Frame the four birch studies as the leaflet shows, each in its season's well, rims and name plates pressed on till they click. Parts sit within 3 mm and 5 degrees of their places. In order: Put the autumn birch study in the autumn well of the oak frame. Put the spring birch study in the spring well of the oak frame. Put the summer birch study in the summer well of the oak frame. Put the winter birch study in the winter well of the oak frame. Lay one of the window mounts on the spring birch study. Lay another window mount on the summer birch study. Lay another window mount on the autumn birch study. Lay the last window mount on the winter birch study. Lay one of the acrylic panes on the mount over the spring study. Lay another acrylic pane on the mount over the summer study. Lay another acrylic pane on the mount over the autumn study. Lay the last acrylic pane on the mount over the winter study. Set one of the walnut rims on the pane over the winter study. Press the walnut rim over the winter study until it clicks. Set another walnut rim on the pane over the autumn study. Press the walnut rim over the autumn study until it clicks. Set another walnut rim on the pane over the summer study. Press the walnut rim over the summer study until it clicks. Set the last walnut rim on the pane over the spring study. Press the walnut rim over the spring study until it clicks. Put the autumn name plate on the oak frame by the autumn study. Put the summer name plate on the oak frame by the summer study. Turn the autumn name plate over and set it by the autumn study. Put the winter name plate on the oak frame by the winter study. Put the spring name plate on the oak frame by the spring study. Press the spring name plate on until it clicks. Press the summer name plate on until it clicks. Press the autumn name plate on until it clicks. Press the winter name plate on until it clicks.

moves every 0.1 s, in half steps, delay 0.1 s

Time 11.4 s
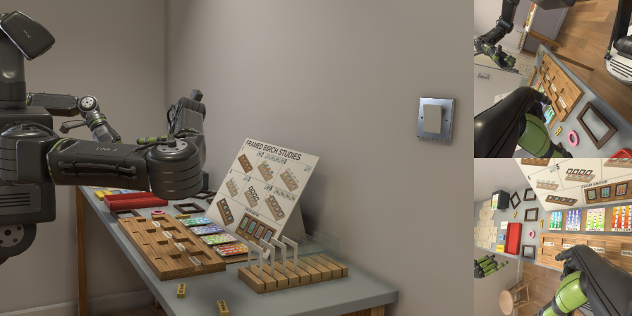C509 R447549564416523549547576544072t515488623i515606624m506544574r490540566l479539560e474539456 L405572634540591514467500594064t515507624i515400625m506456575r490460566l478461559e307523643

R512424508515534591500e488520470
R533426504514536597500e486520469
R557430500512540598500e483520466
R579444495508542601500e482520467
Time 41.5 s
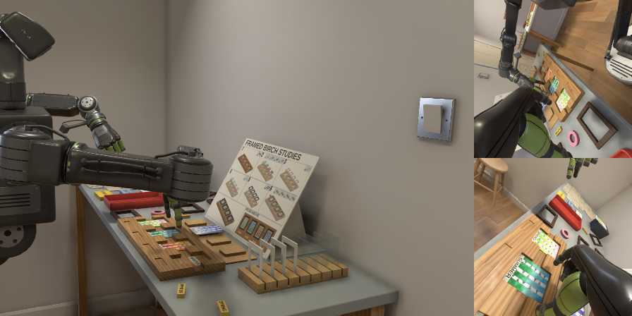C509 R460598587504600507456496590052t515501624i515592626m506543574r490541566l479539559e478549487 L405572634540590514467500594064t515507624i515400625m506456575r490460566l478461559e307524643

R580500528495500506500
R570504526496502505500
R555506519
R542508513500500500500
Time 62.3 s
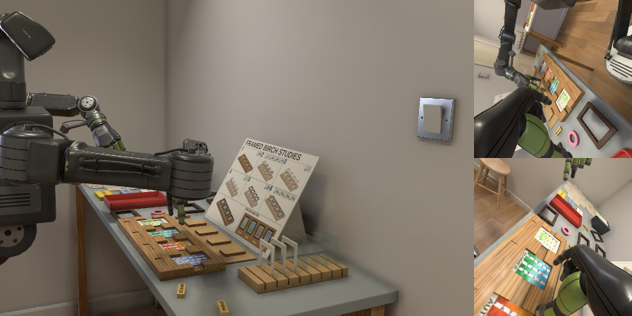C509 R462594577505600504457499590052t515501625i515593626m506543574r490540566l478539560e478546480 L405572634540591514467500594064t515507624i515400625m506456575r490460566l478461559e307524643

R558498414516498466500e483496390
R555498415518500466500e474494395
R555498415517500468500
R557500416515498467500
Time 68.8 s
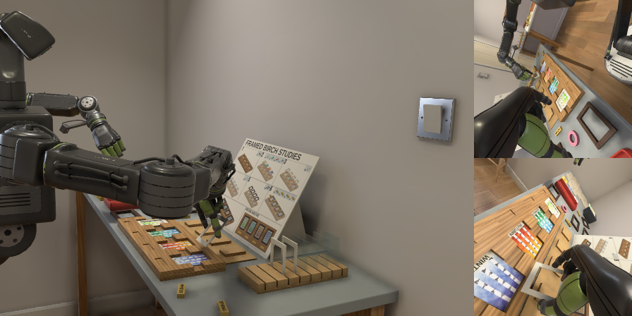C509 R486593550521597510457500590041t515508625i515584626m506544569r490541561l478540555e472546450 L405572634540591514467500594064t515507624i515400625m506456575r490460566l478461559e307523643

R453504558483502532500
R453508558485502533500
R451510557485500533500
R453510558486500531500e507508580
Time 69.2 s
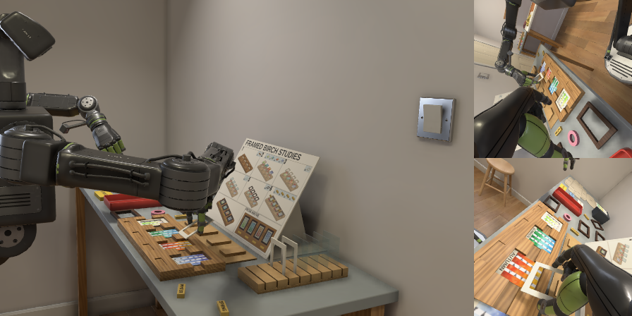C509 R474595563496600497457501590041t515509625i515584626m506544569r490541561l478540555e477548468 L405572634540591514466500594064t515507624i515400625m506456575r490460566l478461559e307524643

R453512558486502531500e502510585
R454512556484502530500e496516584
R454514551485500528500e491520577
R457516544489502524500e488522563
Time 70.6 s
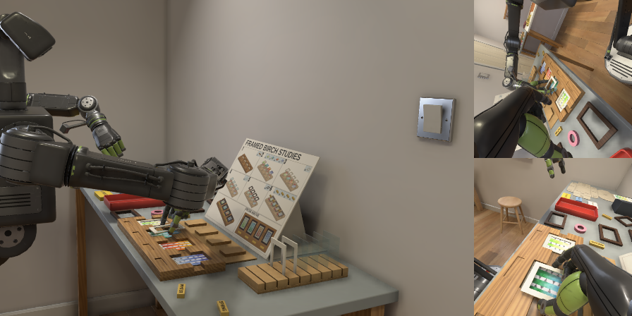C509 R454603583462590480458502591041t515509625i515584626m506544569r490541561l478540555e475556498 L405572634540591514467500594064t515507624i515400625m506456575r490460566l478461559e307524643

hold
hold
hold
R491502500
R486504502501498498500
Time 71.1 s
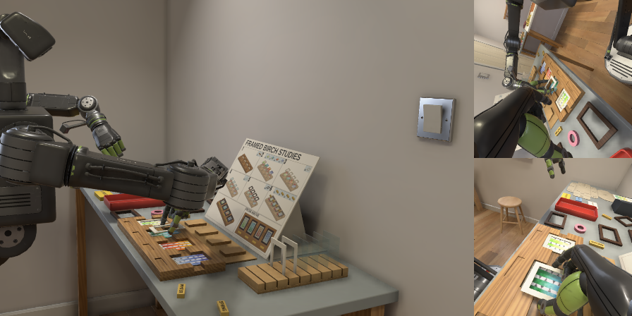C509 R454603583462590480458502591041t515509625i515584626m506544569r490541561l478540555e475556497 L405572634540591514467500594064t515507624i515400625m506456575r490460566l478461559e307524643

R486506502
R490506502
R494504499
R496502498
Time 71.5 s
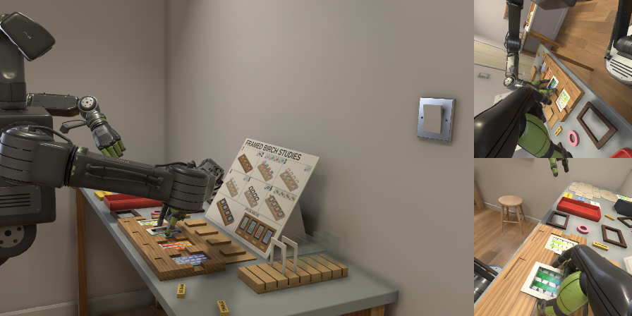C509 R452605584463591480457502590041t515509625i515584626m506544569r490541561l478540555e475557498 L405572634540591514467500594064t515507624i515400625m506456575r490460566l478461559e307524643

R499502497503500499500
R499504497505500498500
hold
Rt501503500i500497500
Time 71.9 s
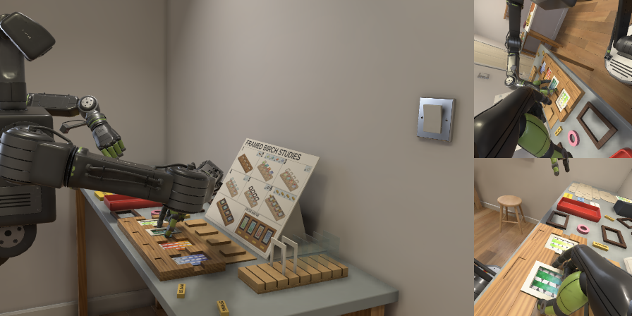C509 R451606584463591482457500590041t515509625i515584626m506544569r490541561l478540555e475557497 L405572634540591514467500594064t515507624i515400625m506456575r490460566l478461559e307524643

Rt500501500i500499500
Rt500499500i500501500
Rt500497500i500503500
Rt500497500i500503500
hold
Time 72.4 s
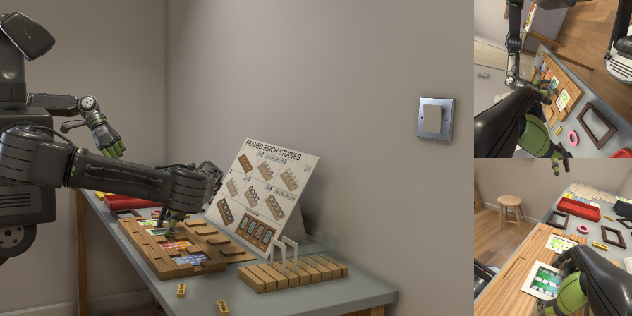C509 R451606584463591482457500590043t515507625i515586626m506544569r490541561l478540555e475557497 L405572634540591514467500594064t515507624i515400625m506456575r490460566l478461559e307524643

Ri500502500m500500503r500500502l500500502
Rt500499500i500502500m500499504r500499503l500499503
Rt500499500m500500504
Rm500500503r500499503l501499502
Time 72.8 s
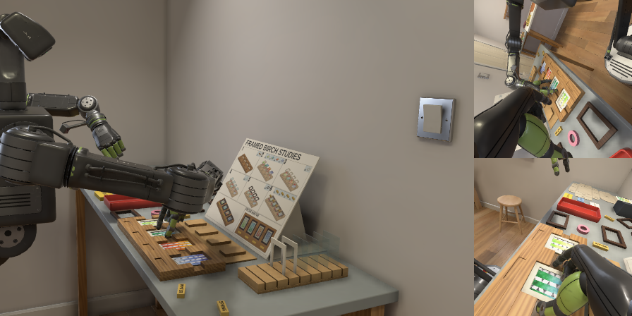C509 R451606584463591482457500590046t515505625i515589626m506543572r490541563l478540558e475557497 L405572634540591514467500594064t515507624i515400625m506456575r490460566l478461559e307524643

hold
R499496497
R499484497l500500501
R499468497
R503452493502500496500
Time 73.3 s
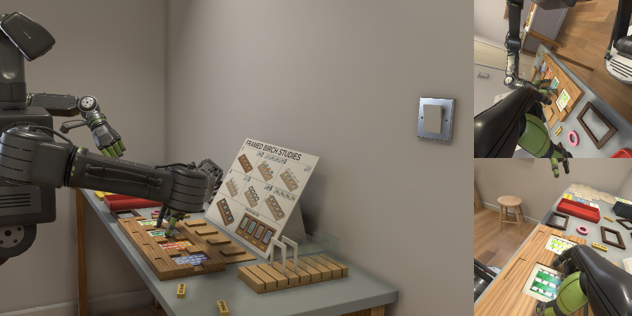C509 R451604584463591482457500590047t515504625i515589626m506544574r490540566l479539559e475557497 L405572634540591514467500594064t515507624i515400625m506456575r490460566l478461559e307524643

R509446485503500493500t500496500i500504500
R523460469509500485500e513464458
R540480452514500475500
R549490443515500472500
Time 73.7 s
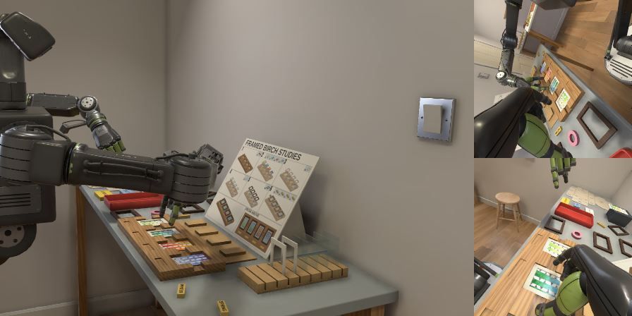C509 R456595579472595487457500590052t515501625i515593626m506544574r490540566l479539560e477551492 L405572635540591514467500594064t515507624i515400625m506456575r490460566l478461559e307524643

R548494441516500470500
R550494440515500467500
R550496440516498466500
R550496440515498467500e490490418
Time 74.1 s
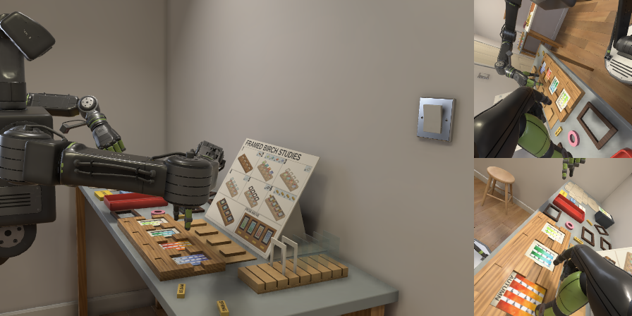C509 R467594567496600498457500590053t515501625i515593626m506544574r490540566l479539560e478547475 L405572634540591514467500594064t515507624i515400625m506456575r490460566l478461559e307524643

R548496439517500468500e484490415
R550496440517500468500e480494420
R548498439515500467500e475500422
R550498440515500467500e470500422
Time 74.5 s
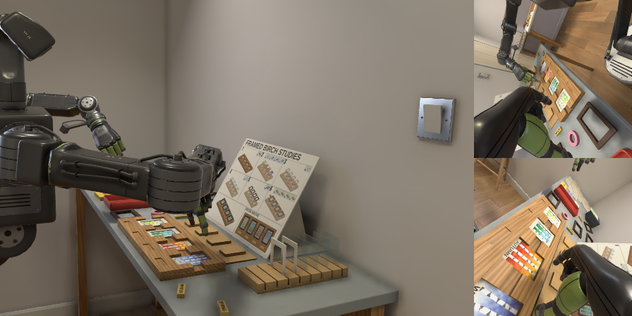C509 R479594554521597511457499590053t515501625i515593626m506544574r490540566l479539560e474546456 L405572634540591514467500594064t515507624i515400625m506456575r490460566l478461559e307524643

R550500440515498467500
R550500440515498467500
R552498440517500468500
R549500441517500468500
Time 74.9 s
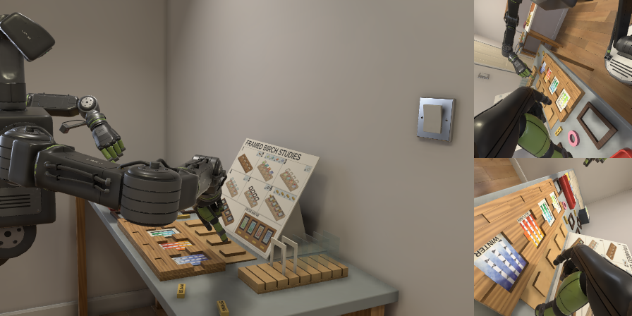C509 R492593542544587522456499590053t515501625i515593626m506544574r490540566l479539560e467546440 L405572634540591514466500594064t515507624i515400625m506456575r490460566l478461559e307524643

R551500442515500467500
R551502442515500467500
R552502440517500468500
R552504440516498470500
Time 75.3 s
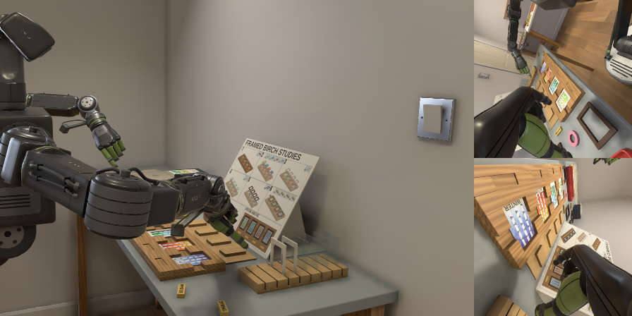C509 R503593529564570532456499590053t515501625i515593626m506544574r490540566l479539560e457547427 L405572634540590514467500594064t515507624i515400625m506456575r490460566l478461559e307524643

R554506441513498471500
R553510443512500475500
R548512449508500482500
R537512462505500489500
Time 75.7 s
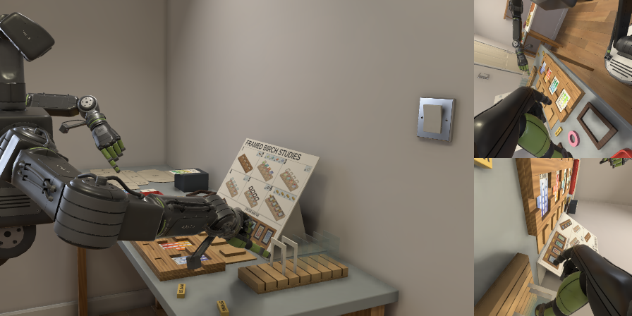C509 R515594517576553538456499590053t515501625i515593626m506544574r490540566l479539560e449548420 L405572634540590514467500594064t515507624i515400625m506456575r490460566l478461559e307524643

R525510474503500495500
R513506486
R504502495499500497500
hold
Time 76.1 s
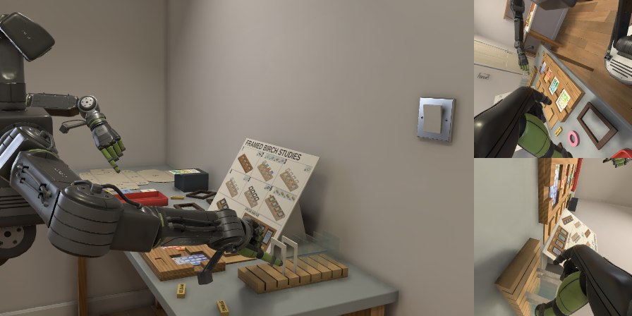C509 R520596512578550539456499590053t515501625i515593626m506544574r490540566l479539560e447551419 L405572634540591514467500594064t515507624i515400625m506456575r490460566l478461559e307524643

R499498502
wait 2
R500500500
hold
R504502502
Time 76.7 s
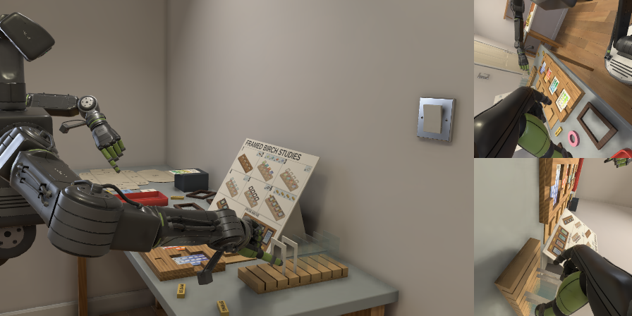C509 R520596512578549539456499590053t515501625i515593626m506544574r490540566l479539560e447551419 L405572634540591514467500594064t515507624i515400625m506456575r490460566l478461559e307524643

R508506506502498501500
R515510509
R521514512
R521514512
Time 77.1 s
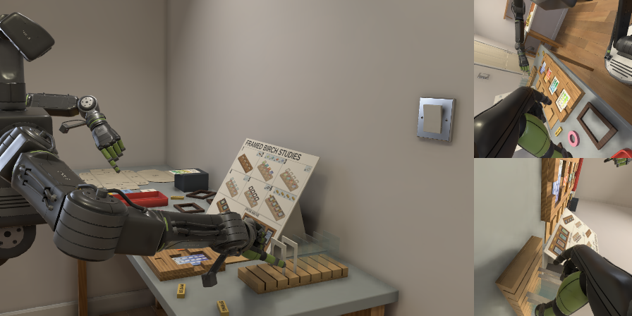C509 R523597514577549540455499589053t515501625i515593626m506544574r490540566l479539560e448553420 L405572634540590514467500594064t515507624i515400625m506456575r490460566l478461559e307524643

R517512510
R513506506
hold
R500500500
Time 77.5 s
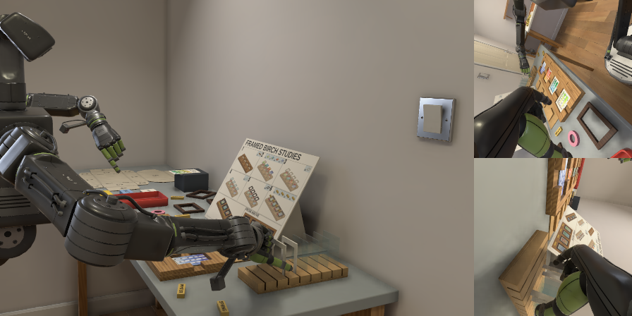C509 R526600515578549540455499589053t515501625i515593626m506544574r490540566l479539560e451556423 L405572634540591514467500594064t515507624i515400625m506456575r490460566l478461559e307524643

Rt500503500i500496500
Rt500511500i500489500
hold
Rt500503500i500497500m500500499r500500499l500500499
Rt500502500i500498500m500500497r500500498l500500498
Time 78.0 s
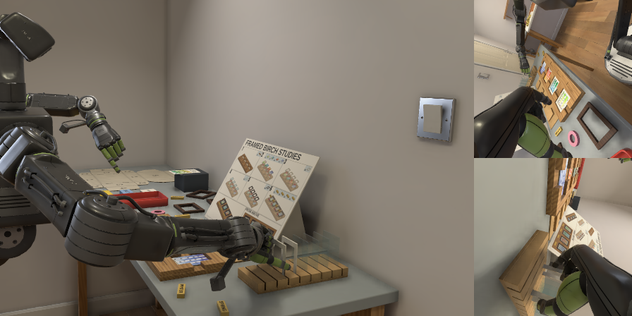C509 R526600515578549540455499589041t515508625i515585626m506544574r490540566l479539560e451556423 L405572634540591514467500594064t515507624i515400625m506456575r490460566l478461559e307524643

Rt500503500i500496500r500500497l501500497
Ri500496500m500500497r500500497
Rm500500497l500501498
Rt500504500r500501498
Rl500501499
hold
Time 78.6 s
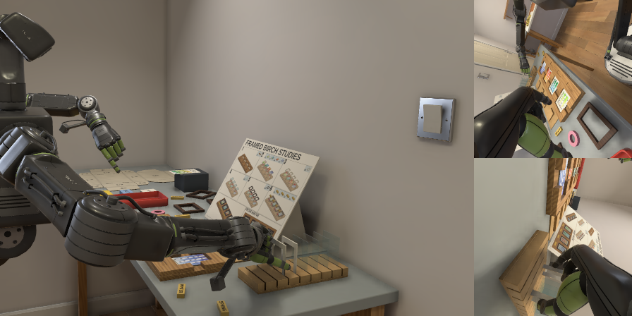C509 R526600515578549540455499589041t515509625i515585626m506544569r490541561l479540556e451556423 L405572634540591514467500594064t515507624i515400625m506456575r490460566l478461559e307524643

hold
hold
hold
R501500503
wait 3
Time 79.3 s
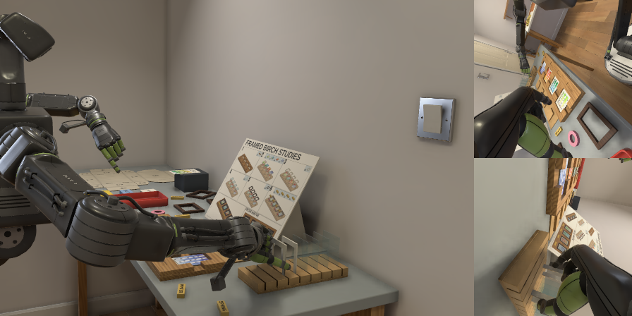C509 R526600516578549540455499589041t515509625i515585626m506544569r490541561l479540555e451556424 L405572634540591514467500594064t515507624i515400625m506456575r490460566l478461559e307524643

R500484500
R498470499
R489458499497500505500
R478456501494500513500
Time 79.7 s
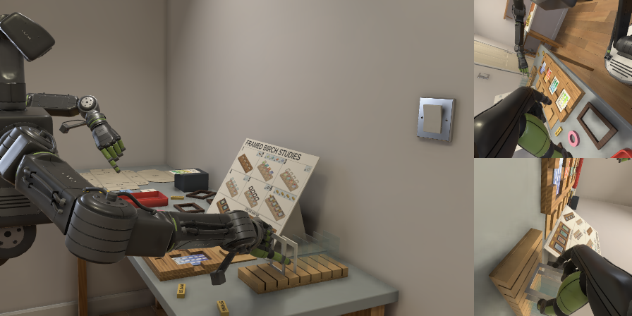C509 R526596516577550540455499589041t515509625i515585626m506544569r490541561l479540555e451555423 L405572634540591514467500594064t515507624i515400625m506456575r490460566l478461559e307524643

R463466503491500520500
R452482509486502526500
R449490514483502532500
R450492518484502534500
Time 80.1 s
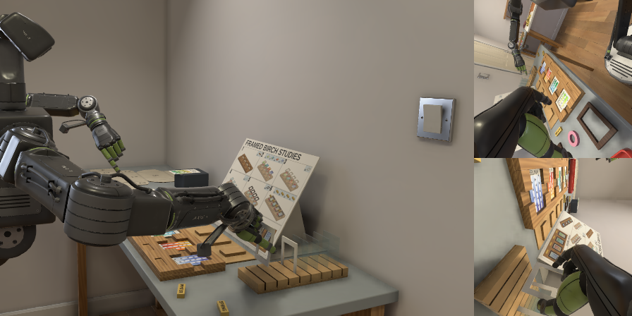C509 R517591517568565534456499590041t515509625i515585626m506544569r490541561l479540555e451548421 L405572634540591514466500594064t515507624i515400625m506456575r490460566l478461559e307524643

R451494524484502534500
R453494529483502532500e528488526
R456496537483502532500e533490533
R457498540485500533500e538492542
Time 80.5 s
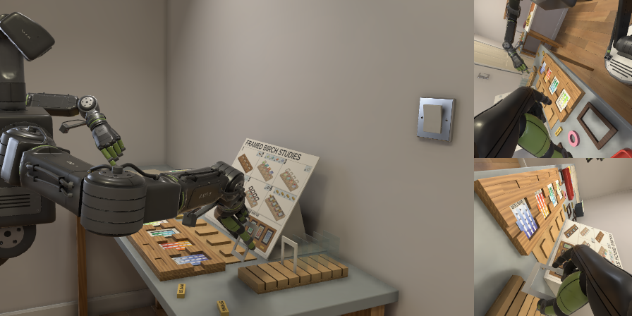C509 R506590522550583524457500590040t515509625i515585626m506544569r490541561l479540555e455546425 L405572634540590514467500594064t515507624i515400625m506456575r490460566l478461559e307524643

R458502542484500534500e541498550
R459502545485502533500
R459502545483502532500
R460502543483500532500
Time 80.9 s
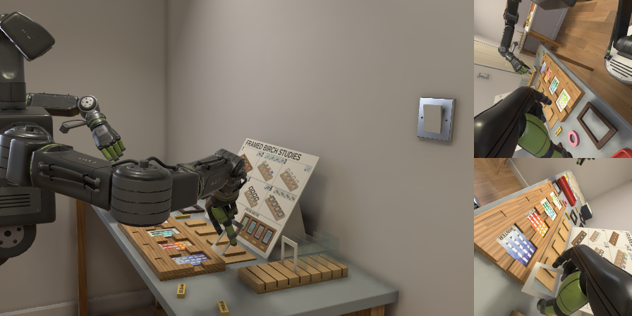C509 R496592532527595513457500591040t515509625i515585626m506544569r490541561l479540555e464545435 L405572634540591514467500594064t515507624i515400625m506456575r490460566l478461559e307524643

R462506544485500533500
R462508544485502533500
R460508543483502532500
R460508543483500532500e525498565
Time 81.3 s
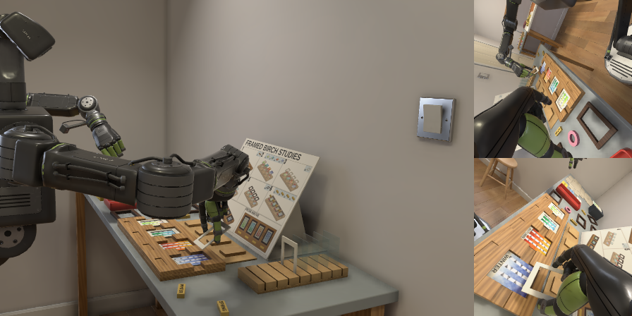C509 R486593541503600501458501591040t515509625i515585626m506544569r490541561l479540555e471546448 L405572634540591514466500594064t515507624i515400625m506456575r490460566l478461559e307524643

R460512543486500531500
R461514541486502531500
R464516540484502530500
R464516539484500530500
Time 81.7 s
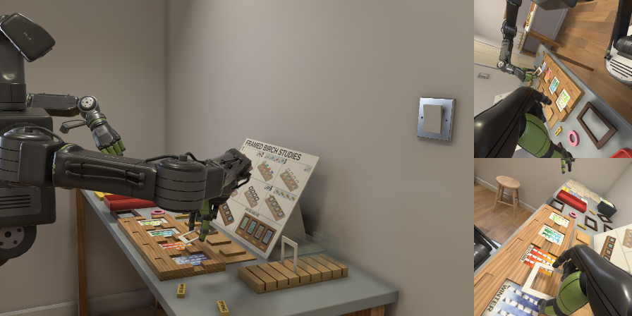C509 R477596550479597489458501591040t515509625i515585626m506544569r490541561l479540555e476547462 L405572634540591514466500594064t515507624i515400625m506456575r490460566l478461559e307524643

R464518534488500525500
R465522528492500518500
R468522516496500509500
R474518508
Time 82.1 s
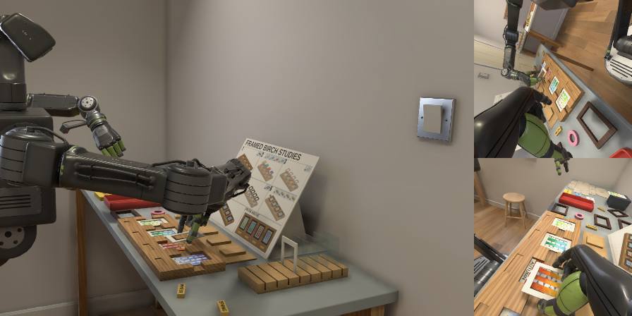C509 R468601557463591480457502590040t515509625i515585626m506544569r490541561l479540555e477551474 L405572635540591514466500594064t515507624i515400625m506456575r490460566l478461559e307524643

R486510502
R496502500500502500500
hold
hold
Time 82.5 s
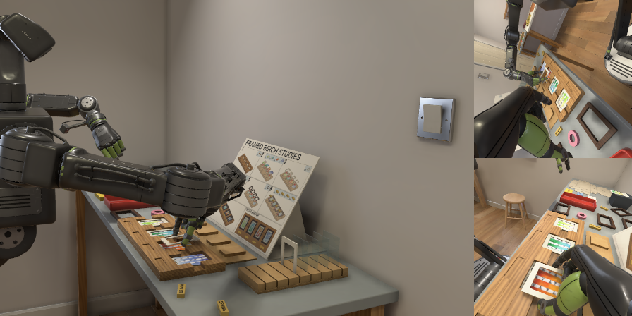C509 R466603558462591480458502591040t515509625i515585626m506544569r490541561l479540555e477553475 L405572634540591514467500594064t515507624i515400625m506456575r490460566l478461559e307524643

hold
hold
hold
R500498496
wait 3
R491504500502498501500
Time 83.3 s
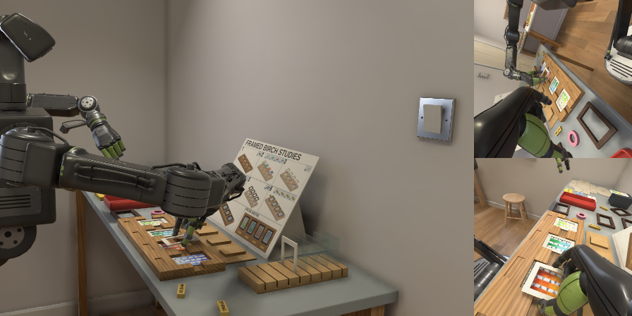C509 R466603558463591480458502591040t515509625i515585626m506544569r490541561l479540555e477553475 L405572634540591514467500594064t515507624i515400625m506456575r490460566l478461559e307524643

R486508502
R486508502502498501500
R490506502
R494504499
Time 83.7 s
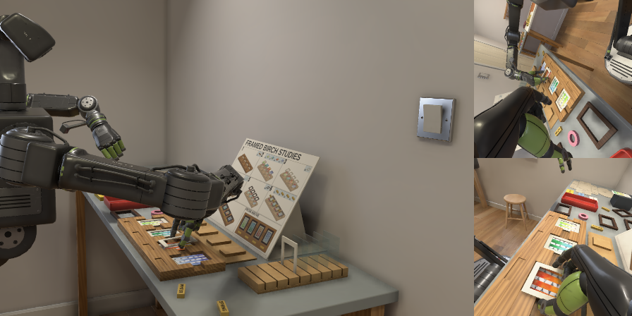C509 R464604559462591481457501590040t515509625i515585626m506544569r490541561l479540555e477554475 L405572634540591514467500594064t515507624i515400625m506456575r490460566l478461559e307524643

R496502498
R497504496503500499500e499498497
R499506497505500498500e499496493
R499504497e500498496
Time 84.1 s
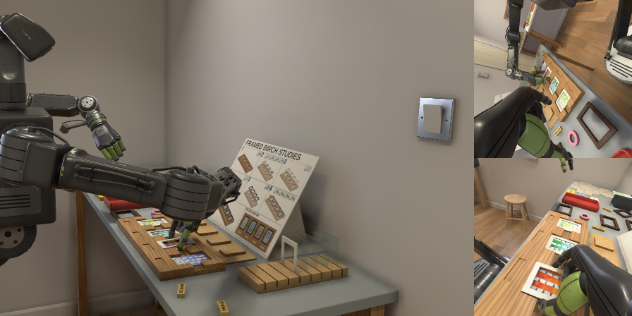C509 R463606559462591481457501590041t515509625i515585626m506544569r490541561l479540555e477555475 L405572634540591514467500594064t515507624i515400625m506456575r490460566l478461559e307524643

Rt499503500e500502500
Rt500501500i500499500
Rt500499500i500501500
Rt500497500i500504500
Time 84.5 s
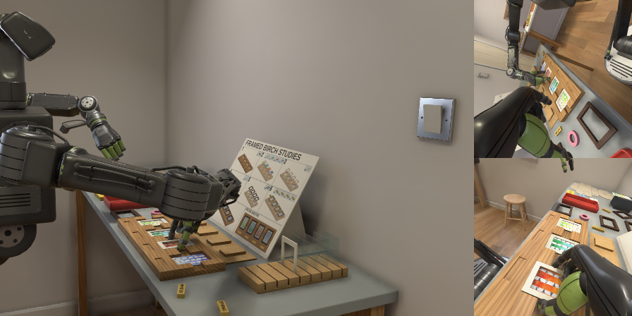C509 R463606559463591483457500590041t515508625i515585626m506544569r490541561l479540555e477555474 L405572634540591514467500594064t515507624i515400625m506456575r490460566l478461559e307524643

Rt500497500
hold
Ri500502500m500500502r500500502l500500502
Rt500499500m500500504
Rt500499500m500500504
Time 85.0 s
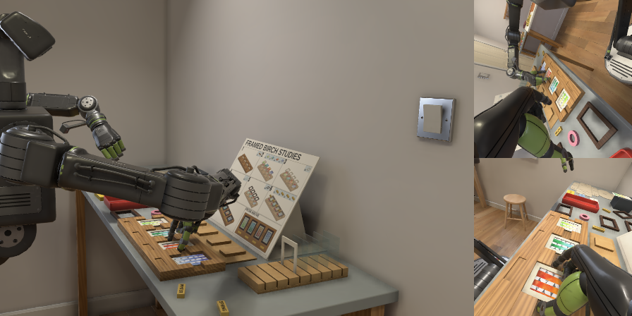C509 R463606559463591483457500590046t515505625i515589626m506544570r491541562l479540556e477555474 L405572634540591514467500594064t515507624i515400625m506456575r490460566l478461559e307524643

Rm500500503r500500502l500500502
Rt500499500m500500502
R499496497r499500502
R499482497l500499501
R502468496t500496500i500504500r500499501
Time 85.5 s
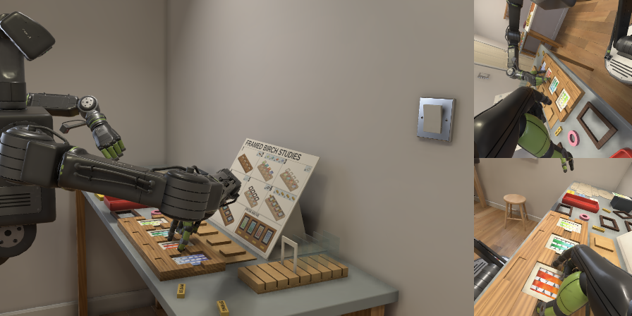C509 R463606559463591483457500590047t515504625i515590626m506544574r490541565l478540559e477555474 L405572634540591514467500594064t515507624i515400625m506456575r490460566l478461559e307524643

R510462487503500493500
R523464475509500485500
R535472463514500475500
R540482457516500470500
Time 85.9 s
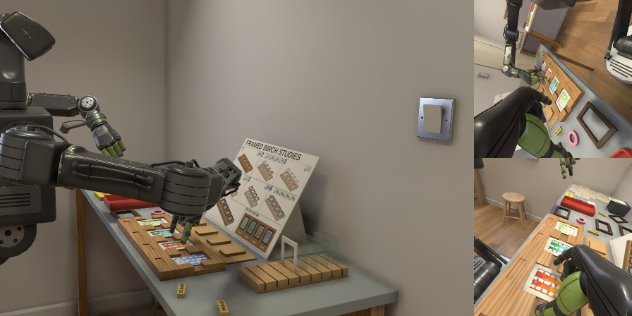C509 R466599557468594486457499590053t515501625i515593626m506544574r490540566l478539559e477551470 L405572635540591514467500594064t515507624i515400625m506456575r490460566l478461559e307524643

R544488452515500467500
R544488452516500466500e483484432
R544488452518500466500e479482431
R544490452518498466500
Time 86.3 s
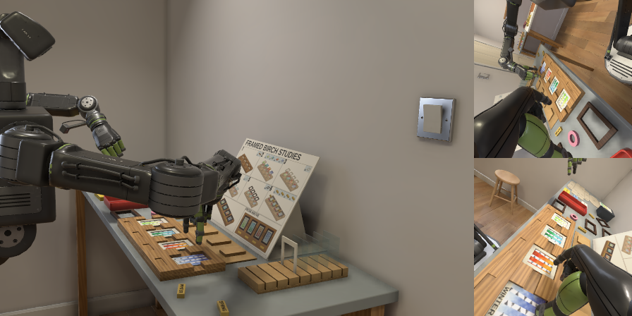C509 R476596547493600497457499590053t515500625i515593626m506544574r490540566l478539559e474547456 L405572634540591514467500594064t515507624i515400625m506456575r490460566l478461559e307524643

R544490452516498466500
R546490453516500466500
R546492453518500466500
R544492452518500466500
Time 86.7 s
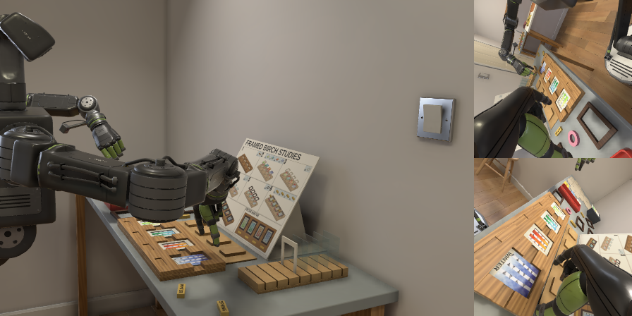C509 R487594538519598510456499590053t515500625i515593626m506544574r490540566l478539559e468546442 L405572634540591514467500594064t515507624i515400625m506456575r490460566l478461559e307524643

R544492452518500466500
R546494453518500466500
R548494454516500466500
R548494454516500466500
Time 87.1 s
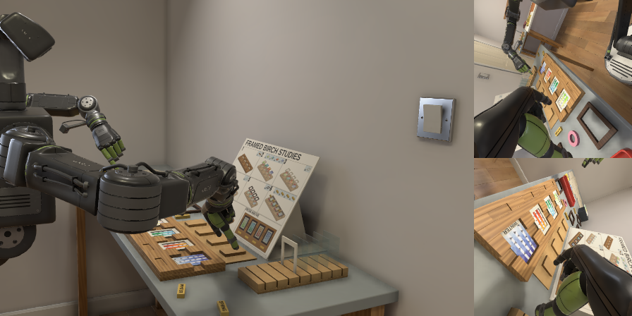C509 R498592528543587523456498590053t515500625i515593626m506544574r490540566l478539559e459546429 L405572634540591514467500594064t515507624i515400625m506456575r490460566l478461559e307524643

R548498458518498466500
R548500463518498466500
R552504469516500466500
R555508477516500466500
